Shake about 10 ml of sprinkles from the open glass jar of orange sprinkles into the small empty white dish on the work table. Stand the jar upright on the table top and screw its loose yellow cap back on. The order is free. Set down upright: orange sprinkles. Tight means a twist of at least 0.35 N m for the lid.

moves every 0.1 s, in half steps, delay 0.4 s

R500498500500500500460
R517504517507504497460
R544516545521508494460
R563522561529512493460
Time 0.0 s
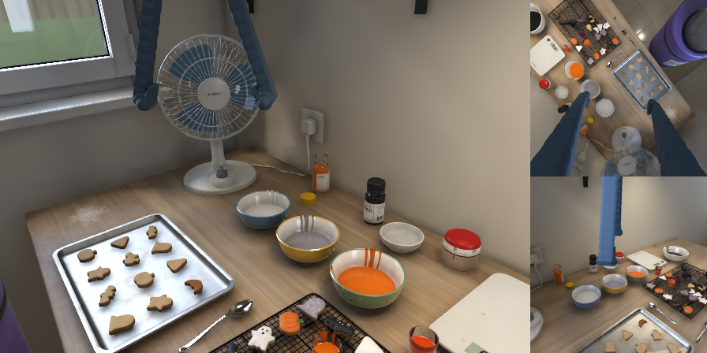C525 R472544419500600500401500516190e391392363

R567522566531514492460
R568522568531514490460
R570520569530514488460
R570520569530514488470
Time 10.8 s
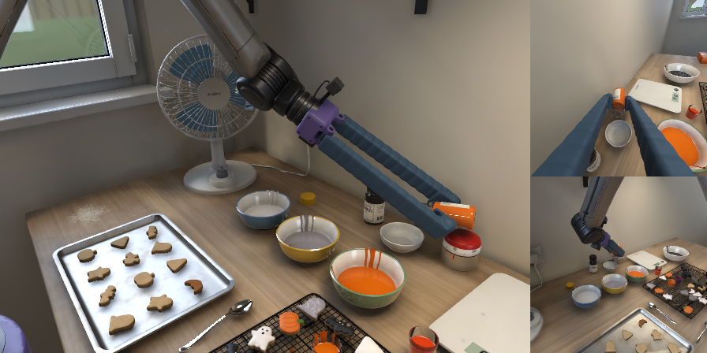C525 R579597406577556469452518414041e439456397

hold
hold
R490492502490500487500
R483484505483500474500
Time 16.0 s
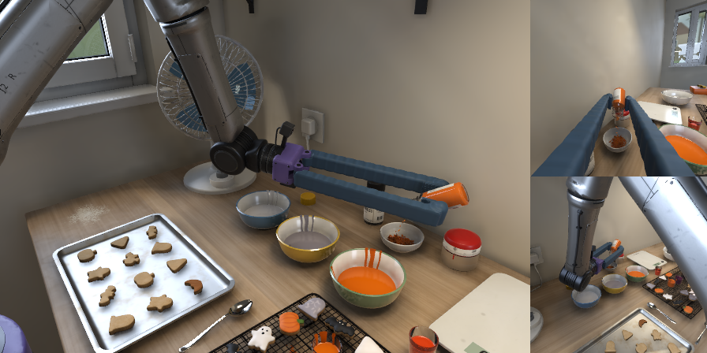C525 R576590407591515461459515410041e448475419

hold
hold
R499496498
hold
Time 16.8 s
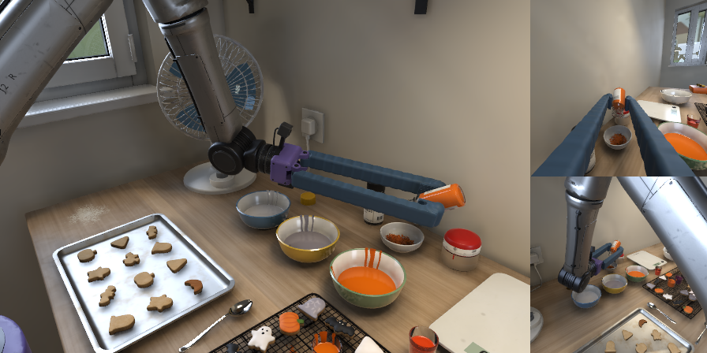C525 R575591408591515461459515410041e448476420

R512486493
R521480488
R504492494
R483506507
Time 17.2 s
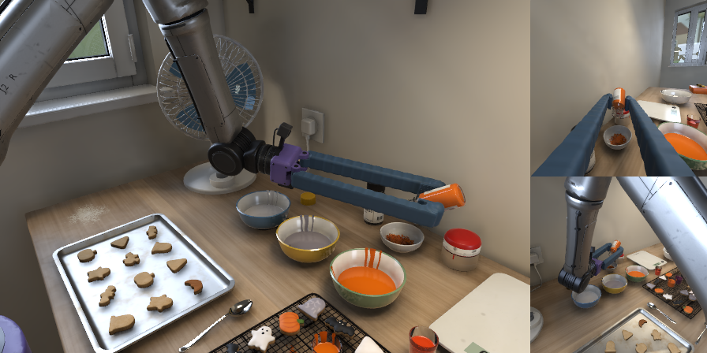C525 R575591408591514461459515410041e448476421

R494500502
R515488490
R504494494
R484506508
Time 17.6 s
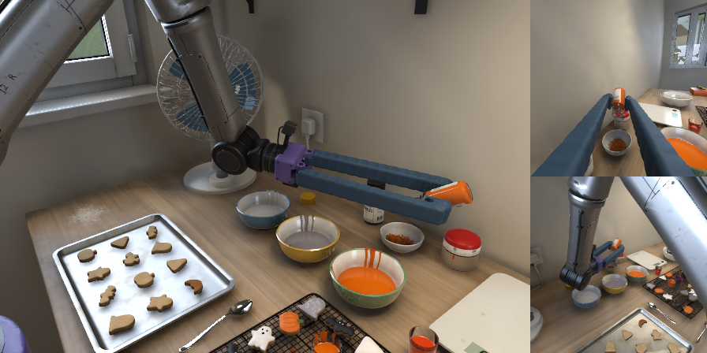C525 R576590407591514461459514410041e449475419

R494500502
R515488490
R504494494
R482508509
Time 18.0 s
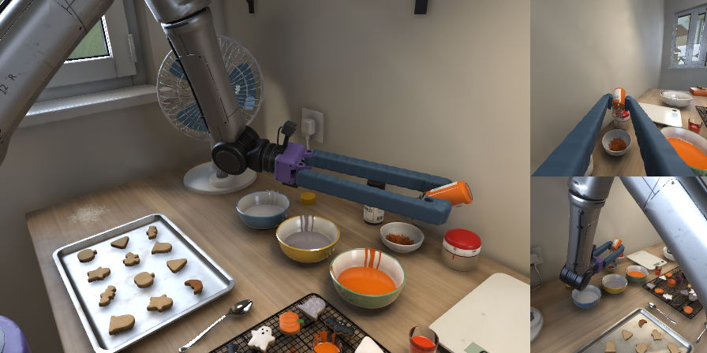C525 R577589407591514461459514410041e449476419

R480508510
hold
R499498498
hold
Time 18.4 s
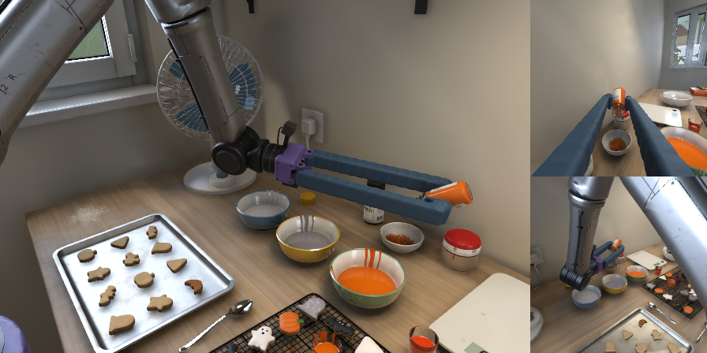C525 R576590407591514461459515410041e449476419

hold
hold
hold
R504504494510500513500
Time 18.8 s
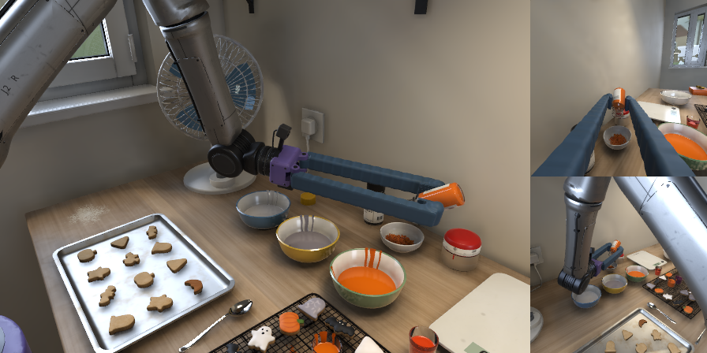C525 R574591408591513461459514410041e448477421

R508510493517502528500
R507510491520500535500
R507510495520498535500
R506512493520498535500
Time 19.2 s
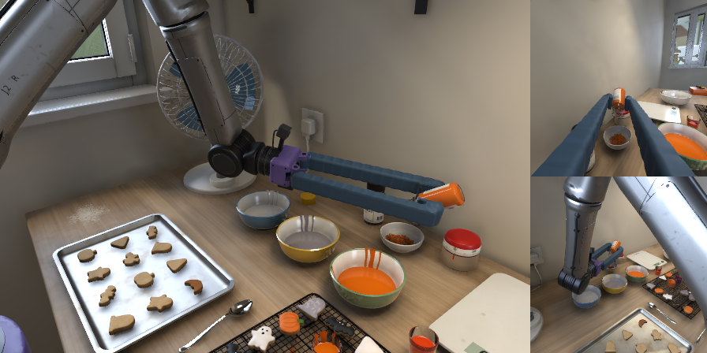C525 R574592408591514461459514410041e448477421

R504512494520500535500
R490504497519500533500
R476494499521502531500
R462486502520504529500
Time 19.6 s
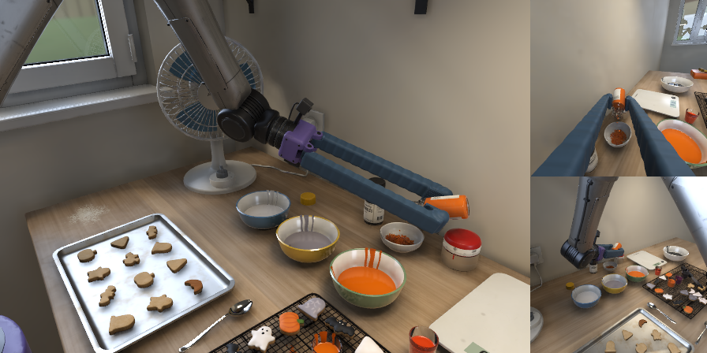C525 R576595407584540464454517413041e442464409

R460488503520506529500
R451490502520506529500
R445490502519504527500
R434490502519504527500
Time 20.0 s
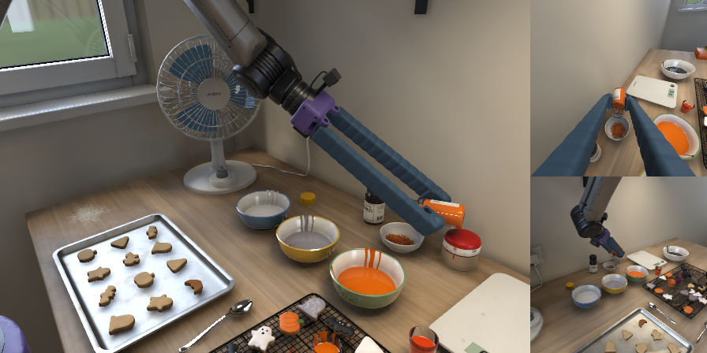C525 R573595407572563471449518416041e436454395

R418490504520504529500
R406486507519504531500
R395484507516502530500
R392486508514500529500
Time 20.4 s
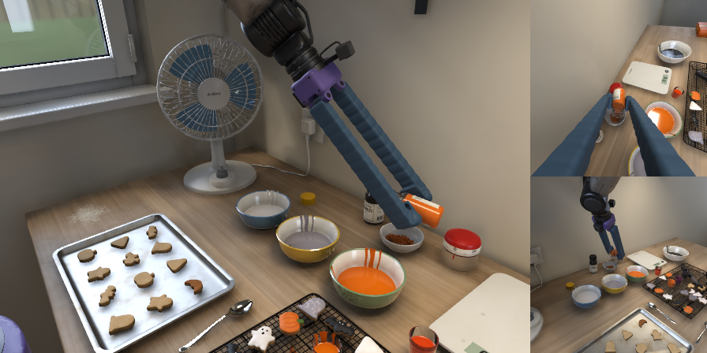C525 R565593408559578478444519420041e429447385

R389486507510500526500
R389486507508498527500
R390488509506498526500
R388488510504498526500
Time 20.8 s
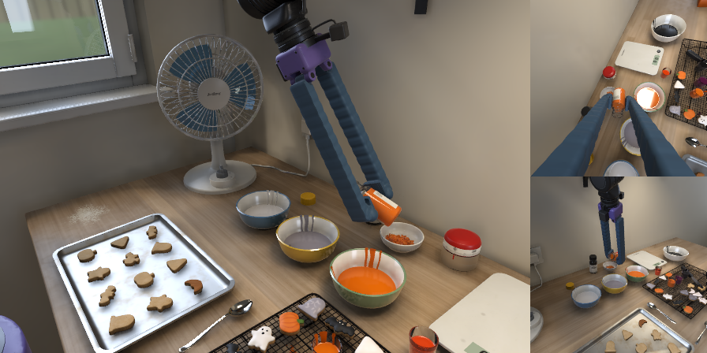C525 R543590410540591490438519423041e420441376

R387492512503496529500
R389498513503494529500
R388502516502494532500
R389508518502494533500
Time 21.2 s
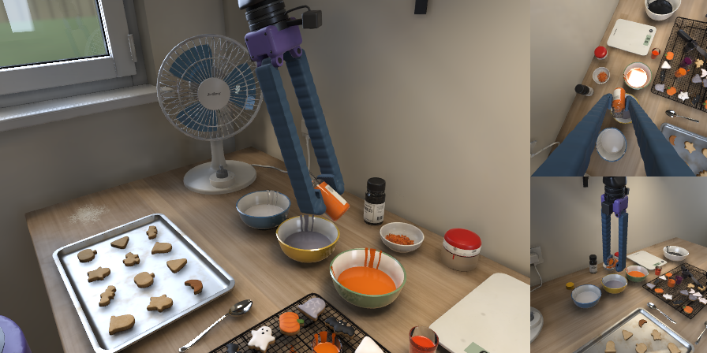C525 R520587413526597496437514423041e410436370

R392516521501492536500
R394522525502490538500
R401524528502490538500
R411522531503490540500
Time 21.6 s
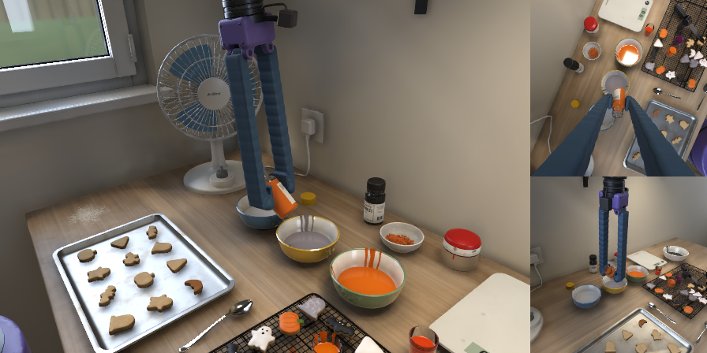C525 R497586417508600499439504421041e405435368

R423520533503488540500
R433518533503488540500
R443516531505488539500
R455514526507488540500
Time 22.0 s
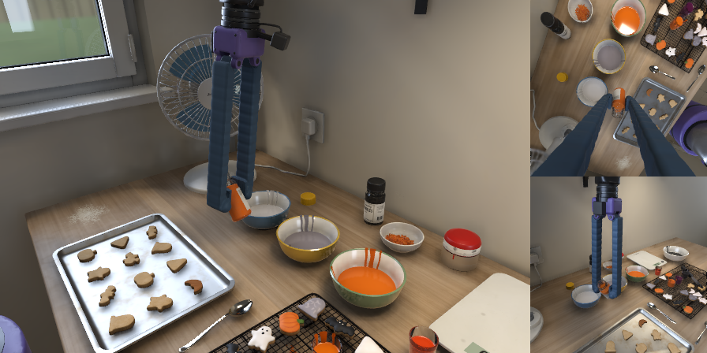C525 R476591423483599501446491417041e410437372

R465512520509488539500
R479510506512486536500
R500506485517486532500
R525500460518488525500
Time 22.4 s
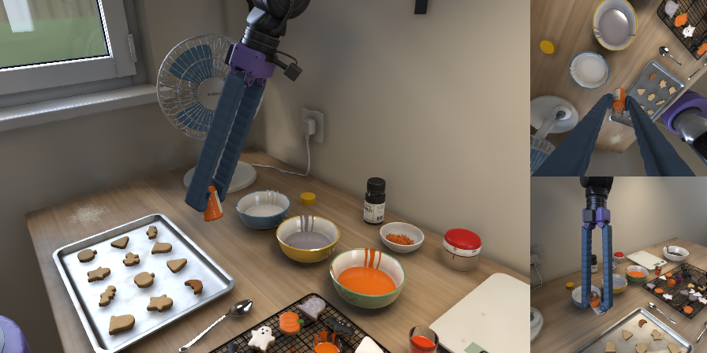C525 R464595431458591501458481411041e425444381

R545496435519490516500
R559496421517488506500
R568496417514486497500
R570500427510482494500
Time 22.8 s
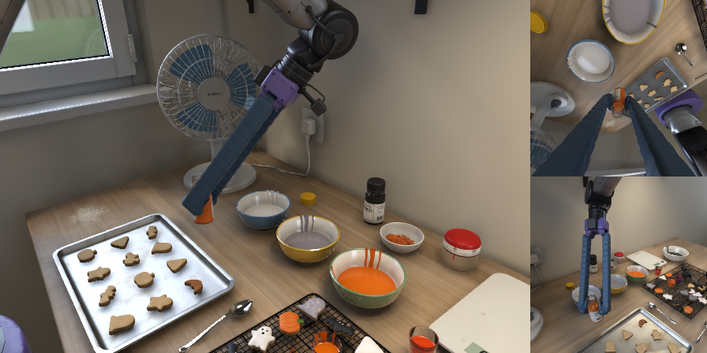C525 R462597431437577504472482406041e444456387

R564506438510476492500
R551520454509476490500
R525532477504484494500
R506538493
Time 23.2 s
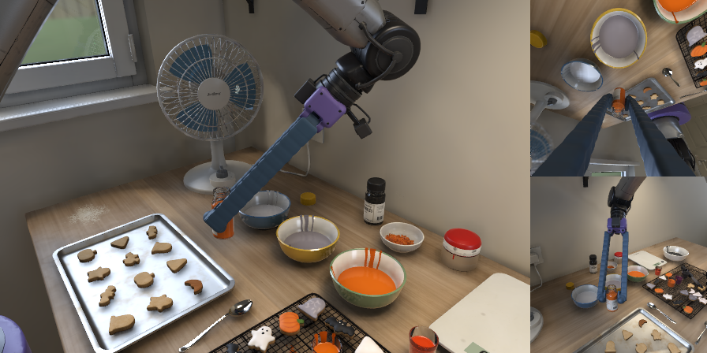C525 R475597415433574509480494402041e457462378

R500532500
R497520499
R499512498
R500506500
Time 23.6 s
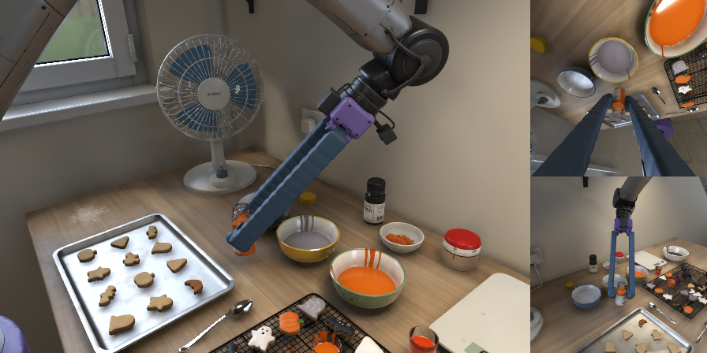C525 R484601407435576505493501400041e463466375

hold
R500498500
hold
hold
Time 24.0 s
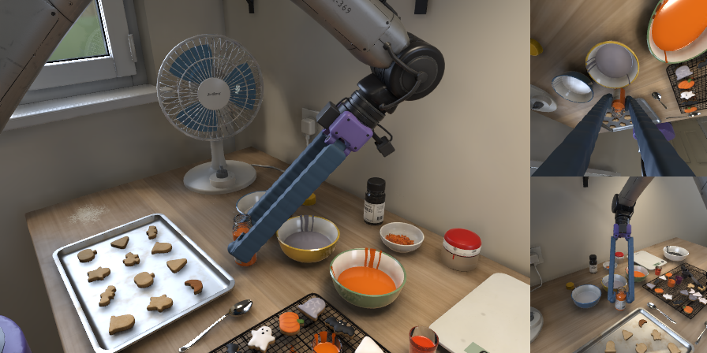C525 R484607407436576504494500400041e464468377

R500500500
R500504500
hold
hold
R500504500500500500522
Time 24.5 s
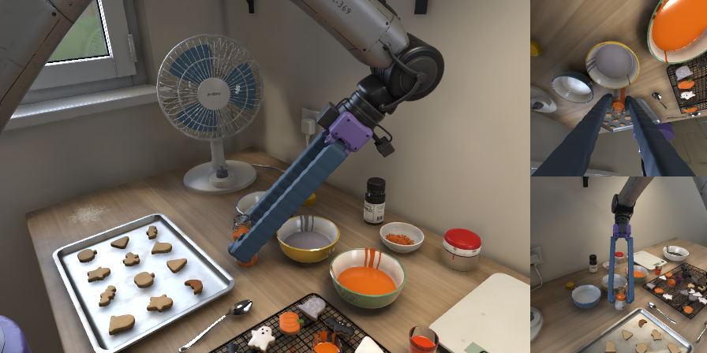C525 R484607407436576504494500400041e465468377

hold
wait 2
R514478497
R539444495
R552430497503504492500
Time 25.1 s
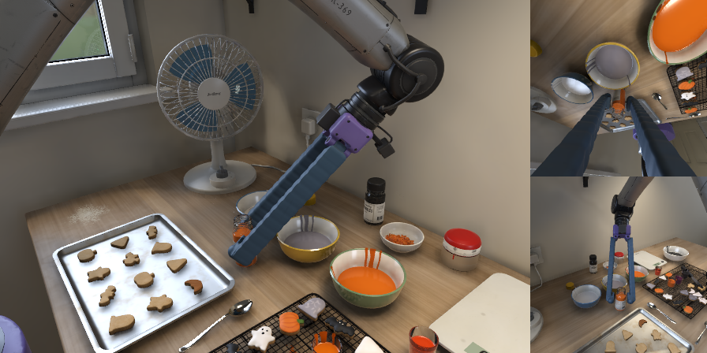C525 R484608408435576504494500400063e465469377

R546444497510508481500
R537460501515510473500
R536472505515512468500
R539480517513512467500
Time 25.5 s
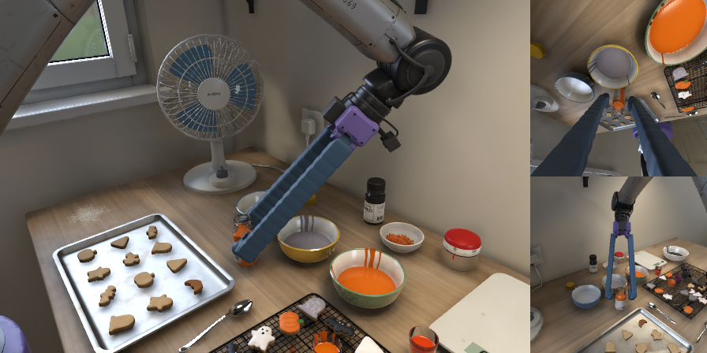C525 R488603407436576504494500400064e465469376

R539484528510510466500
R538488541510508464500
R534490553509506462500
R535494568508504460500
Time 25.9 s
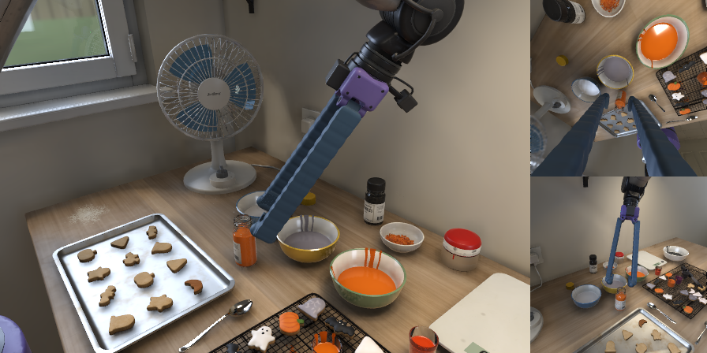C525 R496595407448584514488509401064e453457368

R538496580508502460500
R540498590504500462500
R539502594501496465500
R541512598497492471500
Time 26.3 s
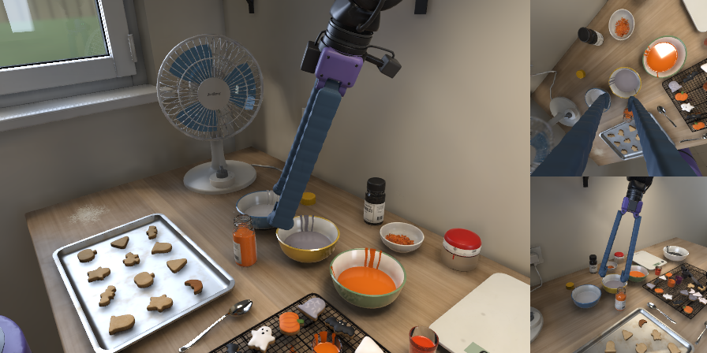C525 R504592414472593524485520403064e437447366

R540522596494490479500
R535534594490488487500
R527548590487486494500
R515548578483486500500
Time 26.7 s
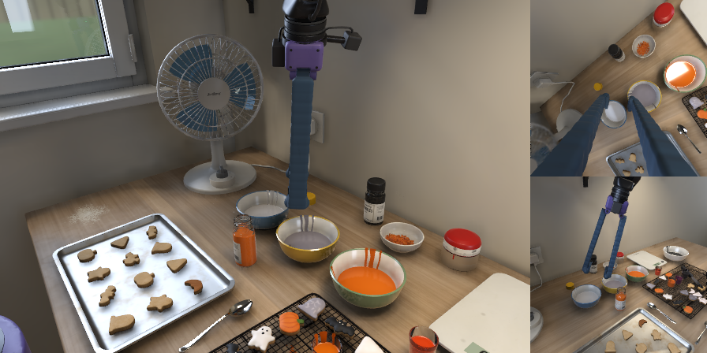C525 R513592432498596527492526404064e424441371

R507536557483488505500
R501520534481490505500
R500514515481492507500
R498510507488494507500
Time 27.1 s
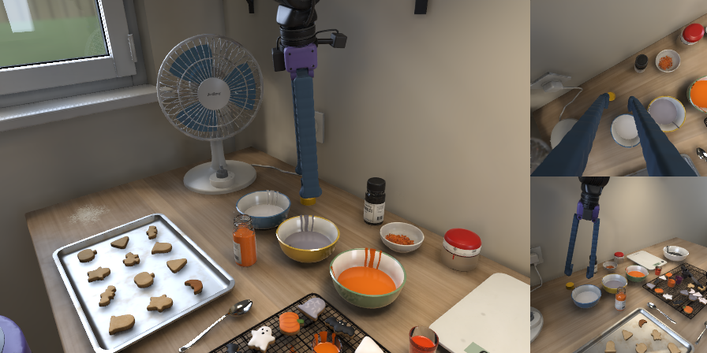C525 R521599455507598518504517402064e430448385

R501502502494498502500
R499496498
R499496498502500499500
hold
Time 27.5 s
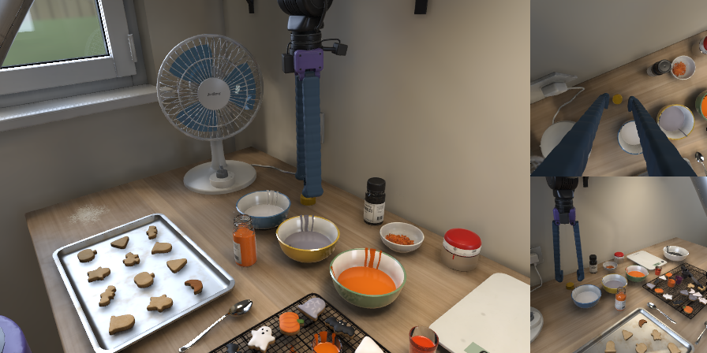C525 R522605464501600502512502401064e440459401

hold
R497520503
R496542506
R498542505
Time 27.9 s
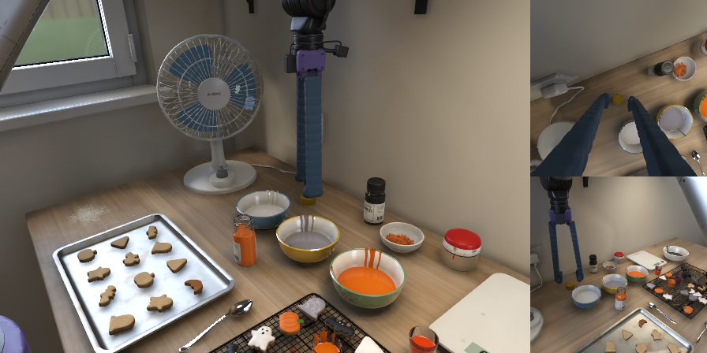C525 R522606465500600500512500401064e442461403

R500524500
R501510497
hold
hold
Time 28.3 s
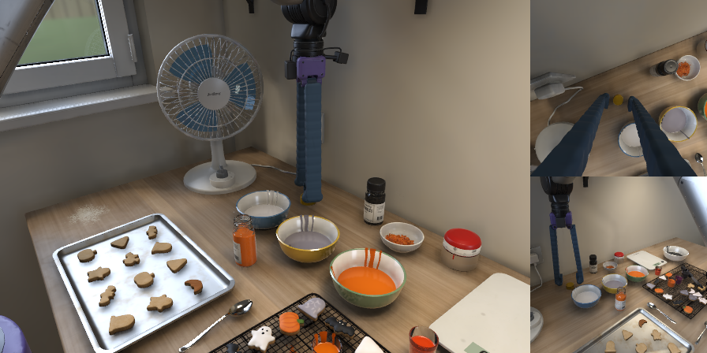C525 R522611465500600500513500401064e443462404

R499496498500500500460
R499496498500500500460
R499496498500500500460
R499496498500500500460
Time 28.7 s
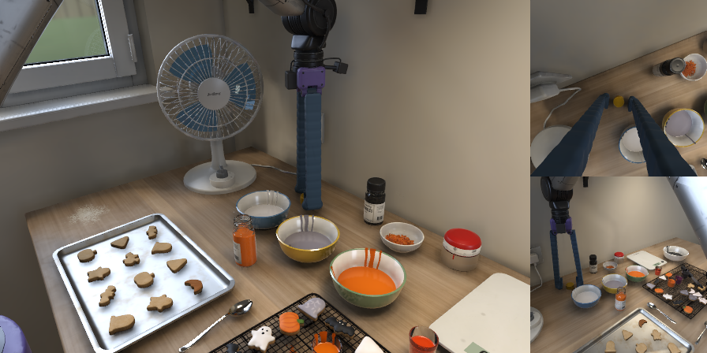C525 R522615465500600500513500401064e444463405

R499496498500500500490
R500488500500500500490
R500476500500500500490
R499460498
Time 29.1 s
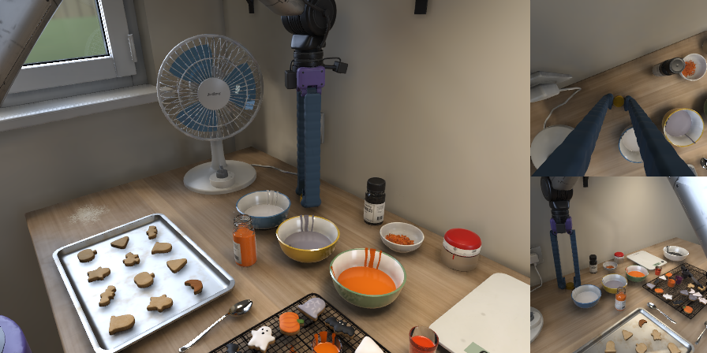C525 R521615465500600500513500401037e444463405

R499450498
R499464498
hold
hold
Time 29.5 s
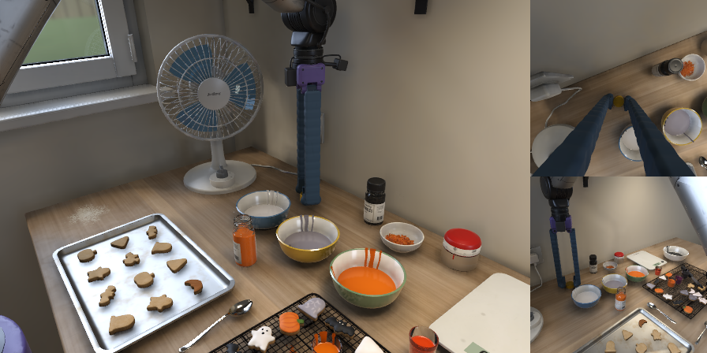C525 R521613465500600500513500401037e443463405

hold
R500486478508500488500
R500478457515498477500
R488458432516498474500
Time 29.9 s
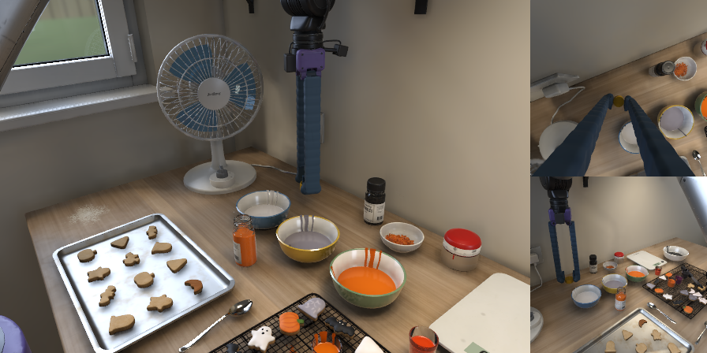C525 R521606465500600500513500401037e442461403

R483450419512500480500
R467450412505500490500
R455452412499500496500
R443458419
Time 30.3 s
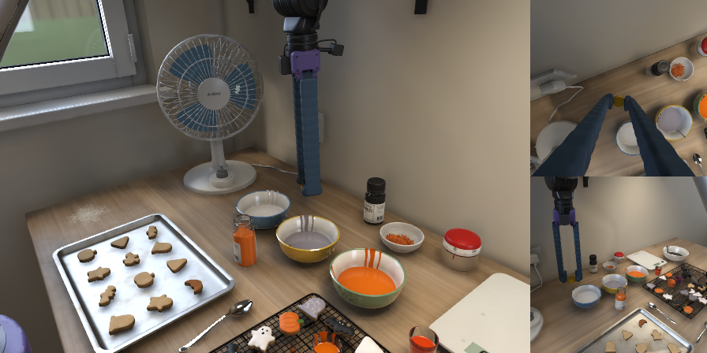C525 R522604461508600505513504401037e435454397

R434458425494502507500
R430458426491502510500
R429462429490500513500
R423466429489500515500
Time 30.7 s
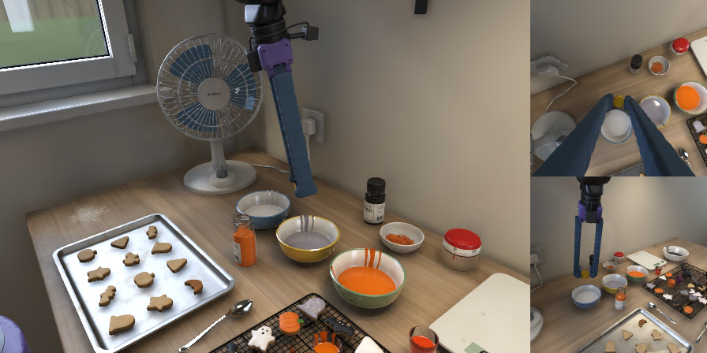C525 R517595445519597513514510402037e415440378

R421470430489502515500
R421484430489502517500
R419498431489500517500
R432512441489500517500
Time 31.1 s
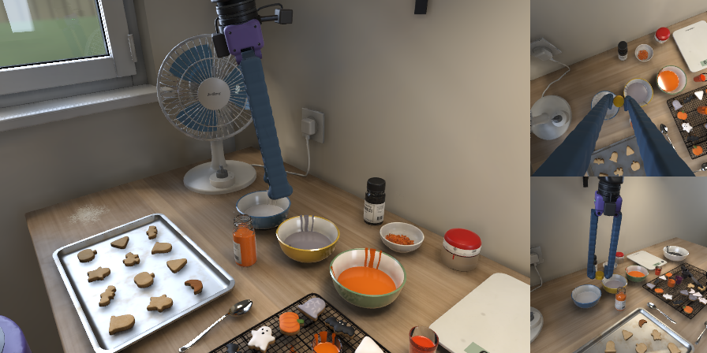C525 R500586427516598509514507401037e401434367

R450520460491500514500
R472518479
R488506492496500506500
hold
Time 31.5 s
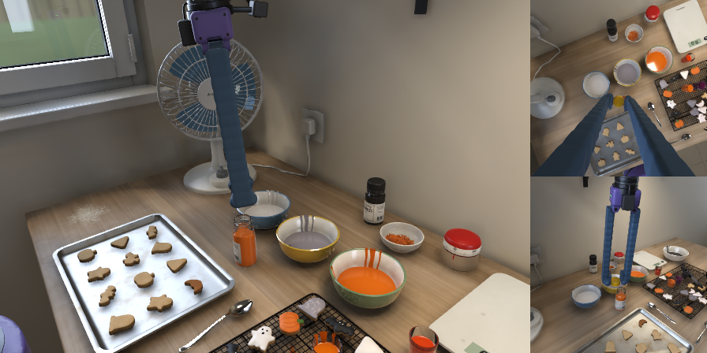C525 R483583412507600504512503401037e390431360

R503500501
hold
R519498503
R543498505
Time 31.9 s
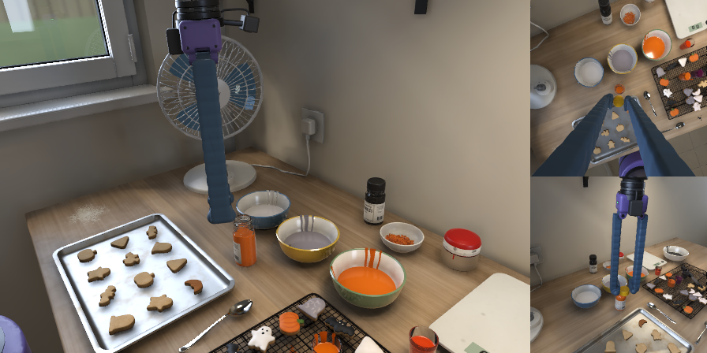C525 R476586406500600500512500401037e391431360

R548504507
R536508505
R520508503
R507510502
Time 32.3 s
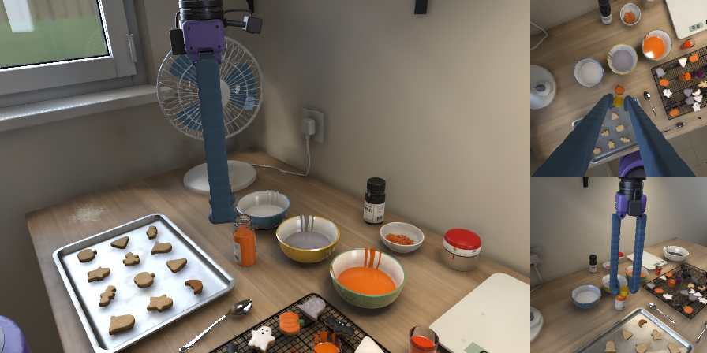C525 R477587407500600500512500401037e393432361

R500512500
R499514498
R500512500
R500512500
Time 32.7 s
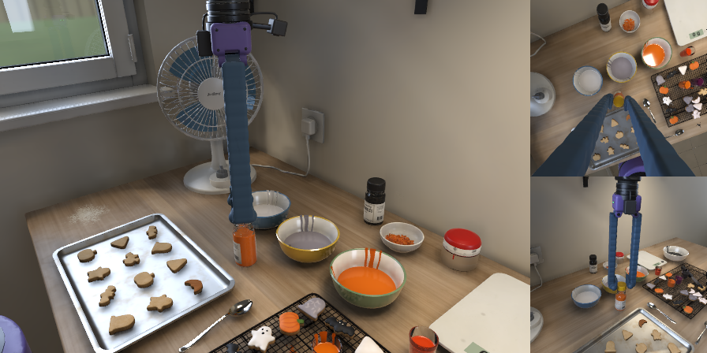C525 R485588408499600500512500401037e401433364

hold
hold
R500504500
R500496500
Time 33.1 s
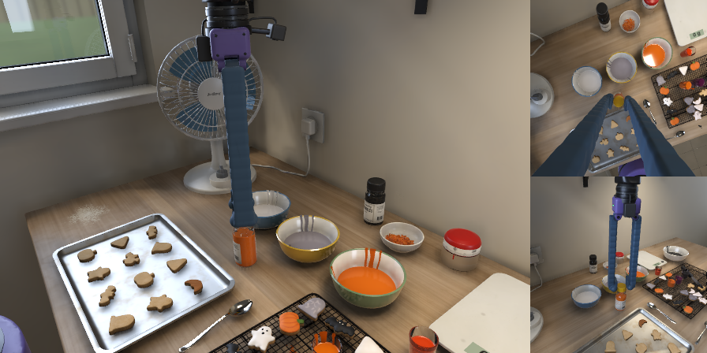C525 R485590408500600500512500401037e401433365

R497494499
R497494497
hold
hold
hold
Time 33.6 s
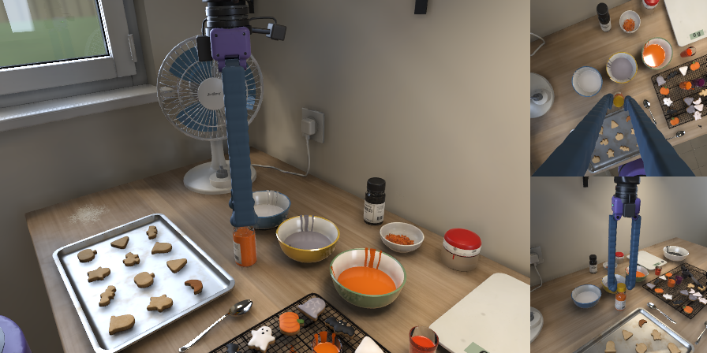C525 R485590408500600500512500401037e401433364

R499502498
R499506498
R500510500
R500508500
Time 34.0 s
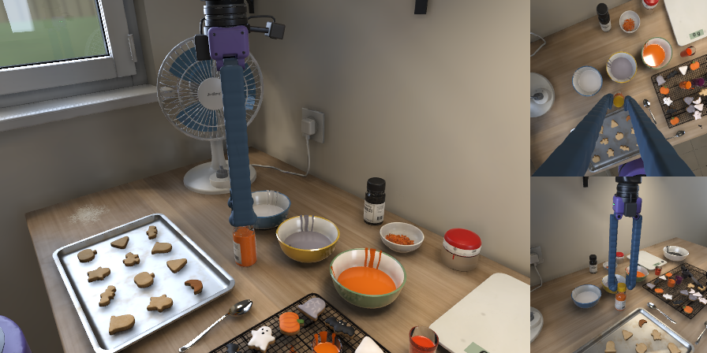C525 R485589408500600500512500401037e400433364

R499504498
R499500498
hold
hold
